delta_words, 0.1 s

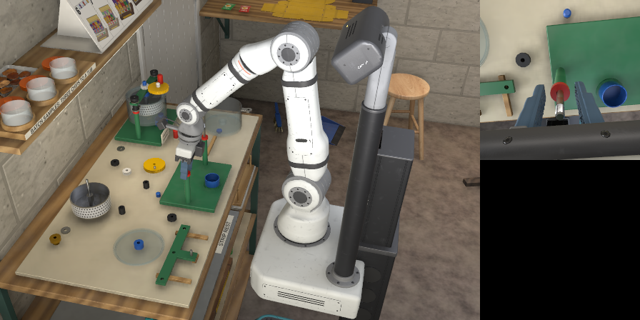R -150 1014 1299, -12 99 3, 22 0 97, 36. Base. Camera 1166, 1 60 80, 100 -1 0

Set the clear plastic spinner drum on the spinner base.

R right 1 up 1 open 9 B500500500
